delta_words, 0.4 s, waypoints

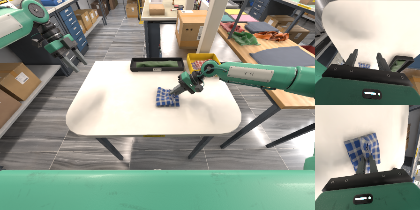R 87 451 430, -69 72 0, -72 -69 5, 13. L -367 321 484, 37 92 -13, 16 7 98, 59. Base. Head 0 52. Camera 490, 0 79 61, 100 0 0

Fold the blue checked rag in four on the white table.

R right 1 tipaway 0 open 5 L right 0 B500500500
